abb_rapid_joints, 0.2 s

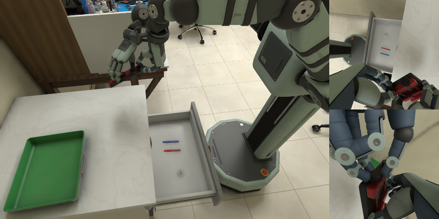R joints 125 6 42 58 10 -31 -50, 676 6 426, 17 12 -98, 65 73 20, 65, tips 13 -2 105, 18 76 105, 4 75 106, -10 70 102. L joints 142 -14 1 59 -39 -64 -160, 612 23 475, 67 -39 -63, 57 -27 77, 10, tips 14 -27 104, 20 -48 105, 5 -51 106, -8 -36 48. Torso joints 618. Camera 596 516 851, -7 -62 -78, -99 13 -1
T_ROB_R: MoveAbsJ [124.5,5.7,41.7,58.5,10.2,-30.6,-49.8], vmax, fine, tool0;
T_ROB_R: g_MoveTo 65.1;
T_ROB_R: Set_thumb [12.9,-2.3,105.0];
T_ROB_R: Set_index [18.2,75.9,105.4];
T_ROB_R: Set_middle [4.0,74.9,105.5];
T_ROB_R: Set_ring [-10.3,70.0,102.2];
T_ROB_L: MoveAbsJ [141.9,-13.8,1.1,59.0,-39.1,-63.5,-159.6], vmax, fine, tool0;
T_ROB_L: g_MoveTo 9.9;
T_ROB_L: Set_thumb [14.0,-27.1,104.4];
T_ROB_L: Set_index [20.1,-48.5,105.3];
T_ROB_L: Set_middle [5.3,-50.7,105.5];
T_ROB_L: Set_ring [-8.4,-35.5,48.3];
Set_torso [617.6];

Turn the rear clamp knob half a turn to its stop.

T_ROB_R: MoveAbsJ [124.7,5.6,41.6,58.4,10.4,-30.8,-49.7], vmax, fine, tool0;
T_ROB_R: g_MoveTo 49.9;
T_ROB_R: Set_thumb [14.9,29.7,104.0];
T_ROB_R: Set_index [17.0,52.4,103.1];
T_ROB_R: Set_middle [3.7,60.6,103.2];
T_ROB_R: Set_ring [-10.3,69.8,102.2];
T_ROB_L: MoveAbsJ [143.2,-13.6,0.9,60.6,-39.6,-63.0,-159.4], vmax, fine, tool0;
T_ROB_L: g_MoveTo 8.7;
T_ROB_L: Set_thumb [14.0,-27.0,103.4];
T_ROB_L: Set_index [19.9,-47.6,105.1];
T_ROB_L: Set_middle [5.3,-50.7,104.5];
T_ROB_L: Set_ring [-8.4,-35.5,47.3];
